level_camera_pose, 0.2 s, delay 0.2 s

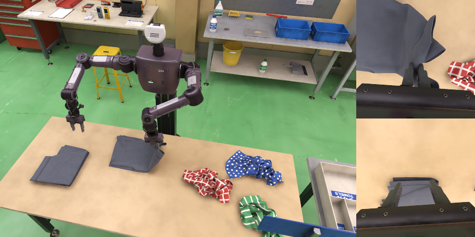R -687 1276 1121, -3 98 -17, 98 0 -19, 59. L -125 1262 958, 13 99 -3, 98 -13 -12, 8. Base. Camera 2217, 1 72 70, 100 -1 0
R328819530497598483598500481059 L469815490513599497598487488008 B500500500

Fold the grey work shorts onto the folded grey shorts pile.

R328819531 L468815490513599497598487488007
